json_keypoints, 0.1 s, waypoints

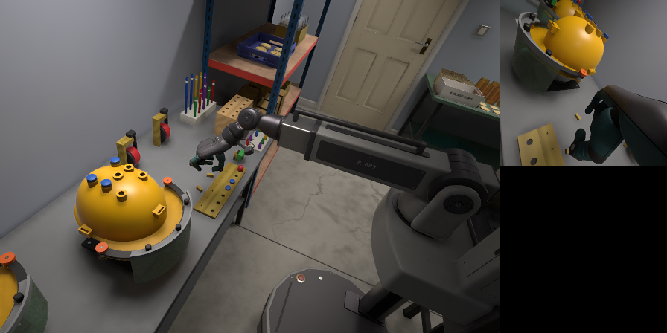R 680 62 159, 4 3 -100, 81 59 5, 14, tips 17 25 104, 17 71 106, 6 36 87, -8 31 78, -18 32 70. Base. Camera 395 671 782, 18 -74 -65, -91 -38 18
{"arm": {"points": [675.0, 58.6, 278.8, 666.0, 51.7, 158.1, 693.6, 71.6, 159.8], "thumb": [17.0, 24.6, 103.9], "index": [17.0, 71.3, 105.6], "middle": [6.3, 36.0, 86.5], "ring": [-8.4, 31.1, 78.1], "little": [-18.2, 32.0, 70.2]}, "base": [0.0, 0.0, 0.000]}

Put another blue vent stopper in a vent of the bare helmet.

{"arm": {"points": [654.0, 12.4, 221.0, 645.6, 5.4, 100.4, 672.5, 24.9, 102.0], "thumb": [16.9, 24.2, 104.6], "index": [17.1, 71.7, 105.5], "middle": [6.2, 36.2, 86.9], "ring": [-8.4, 31.0, 77.7], "little": [-18.4, 32.0, 70.1]}, "base": [-0.3, -0.4, -0.001]}
